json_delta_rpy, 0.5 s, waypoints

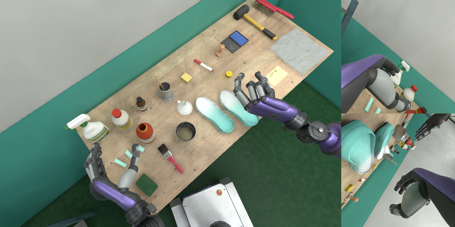R 768 -309 222, 99 -16 3, 16 98 7, 60, tips 27 38 218, 42 125 219, 11 125 219, -17 70 116, -37 69 104. L 680 361 205, 92 -30 -25, -34 -93 -11, 130, tips 26 -4 218, 37 -160 219, 7 -160 219, -22 -161 213, -48 -162 189. Camera 467 182 996, 33 -11 -94, -36 -93 -2

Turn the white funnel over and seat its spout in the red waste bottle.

{"right": {"position": {"x": 42.0, "y": 94.9, "z": -50.0}, "rotation": {"roll": 21.3, "pitch": 27.5, "yaw": -1.0}, "thumb": {"thumb_x": -0.1, "thumb_y": 0.7, "thumb_z": 0.2}, "index": {"index_x": 0.0, "index_y": 0.5, "index_z": 0.1}, "middle": {"middle_x": 0.0, "middle_y": 0.3, "middle_z": 0.1}, "ring": {"ring_x": 0.1, "ring_y": 0.1, "ring_z": 0.5}, "little": {"little_x": 0.0, "little_y": 0.0, "little_z": -0.2}}, "left": {"position": {"x": -27.7, "y": -92.2, "z": -54.5}, "rotation": {"roll": -3.0, "pitch": 9.8, "yaw": -2.0}, "grip": 0.78, "thumb": {"thumb_x": 0.2, "thumb_y": 0.5, "thumb_z": -0.2}, "index": {"index_x": 0.0, "index_y": -0.2, "index_z": 0.4}, "middle": {"middle_x": 0.0, "middle_y": 0.3, "middle_z": 0.0}, "ring": {"ring_x": 0.0, "ring_y": 0.1, "ring_z": 0.0}, "little": {"little_x": -0.4, "little_y": -1.6, "little_z": -0.6}}}
